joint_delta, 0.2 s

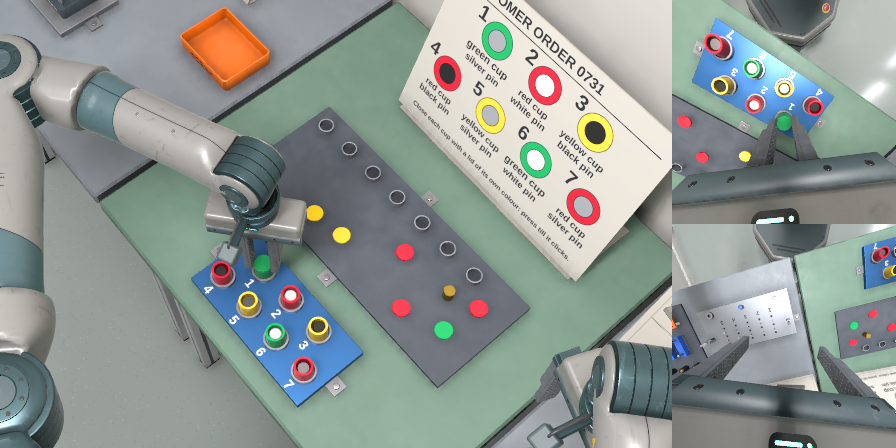R joints 102 5 -84 69 -81 101 -115, 661 37 216, 0 0 -100, 0 100 0, 128. L joints 82 86 -82 131 89 -90 108, 395 450 48, 0 0 -100, -89 45 0, 27. Torso joints 622. Camera 323 -109 1267, 14 43 -89, 96 -30 1

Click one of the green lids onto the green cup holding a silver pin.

R501498500496500501498500 L500500500498503499498488 T499
